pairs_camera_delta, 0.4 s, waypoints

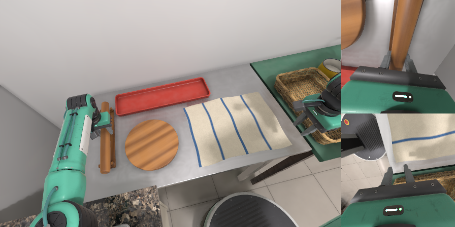R 460 50 574, 8 55 83, -21 -81 55, 32. L -293 86 735, 7 55 83, -97 22 -7, 38. Camera 1477, -7 -55 -84

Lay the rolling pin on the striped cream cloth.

R: position x=+0 y=+0 z=+0 | L: position x=+30 y=-26 z=-38 rotation rx=+0.6 ry=+4.8 rz=+7.1 grip=-10
